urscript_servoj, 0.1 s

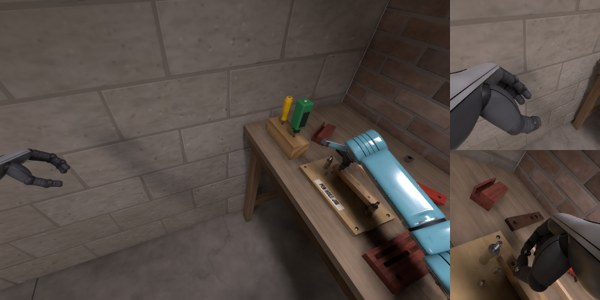R joints 36 32 -23 81 3 -76 63, 584 -411 921, 12 -3 -99, 68 -73 10, 0, tips 18 36 107, 19 52 108, 6 44 67. L joints -2 49 25 101 79 -66 19, 449 428 1031, 16 -62 -77, -97 -24 0, 34, tips 15 -22 124, 21 -71 125, 4 -72 125. Torso joints 384. Base. Head 0 45. Camera 125 0 1443, 71 0 -70, 0 -100 0
servoj([0.6220, 0.5617, -0.4053, 1.4087, 0.0608, -1.3320, 1.1067]) # right
rq_move(255) # right
set_thumb([0.018, 0.036, 0.107]) # right
set_index([0.019, 0.052, 0.108]) # right
set_middle([0.006, 0.044, 0.067]) # right
servoj([-0.0351, 0.8579, 0.4358, 1.7659, 1.3838, -1.1523, 0.3332]) # left
rq_move(163) # left
set_thumb([0.015, -0.022, 0.124]) # left
set_index([0.021, -0.071, 0.125]) # left
set_middle([0.004, -0.072, 0.125]) # left
set_torso([0.384])
set_base([0.000, 0.000, 0.0000])
set_head([0.0015, 0.7813])

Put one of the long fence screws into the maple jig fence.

servoj([0.6127, 0.5580, -0.4028, 1.4015, 0.0613, -1.3176, 1.1124]) # right
rq_move(254) # right
set_thumb([0.018, 0.039, 0.106]) # right
set_index([0.020, 0.050, 0.107]) # right
set_middle([0.006, 0.044, 0.068]) # right
rq_move(164) # left
set_thumb([0.015, -0.021, 0.124]) # left
set_middle([0.004, -0.072, 0.126]) # left
